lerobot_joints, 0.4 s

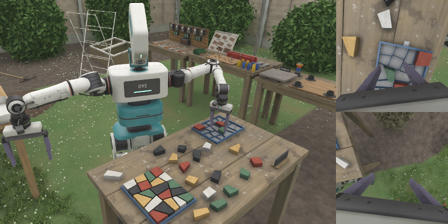R joints 116 1 103 77 61 84 106, 431 -551 198, 0 0 -100, 0 -100 0, 128. L joints 78 113 -86 131 -91 81 -31, 240 458 66, 1 0 -100, -76 -65 -1, 82. Torso joints 371. Base. Camera 1401 -277 873, -84 29 -47, 32 95 1
{"right_j1.pos": 116.1, "right_j2.pos": 1.4, "right_j3.pos": 102.8, "right_j4.pos": 76.6, "right_j5.pos": 61.4, "right_j6.pos": 84.1, "right_j7.pos": 106.3, "right_grip.pos": 100, "left_j1.pos": 78.1, "left_j2.pos": 112.9, "left_j3.pos": -85.9, "left_j4.pos": 131.3, "left_j5.pos": -91.1, "left_j6.pos": 81.3, "left_j7.pos": -30.7, "left_grip.pos": 64, "t1.pos": 370.8, "forward.pos": 0.0, "left.pos": 0.0, "turn_left.pos": 0.0}

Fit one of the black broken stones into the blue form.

{"right_j1.pos": 116.2, "right_j2.pos": 1.5, "right_j3.pos": 102.7, "right_j4.pos": 76.4, "right_j5.pos": 61.3, "right_j6.pos": 84.3, "right_j7.pos": 106.4, "right_grip.pos": 100, "left_j1.pos": 76.9, "left_j2.pos": 93.5, "left_j3.pos": -81.2, "left_j4.pos": 139.2, "left_j5.pos": -92.7, "left_j6.pos": 86.4, "left_j7.pos": -34.6, "left_grip.pos": 64, "t1.pos": 370.1, "forward.pos": 0.1, "left.pos": 0.0, "turn_left.pos": 0.0}
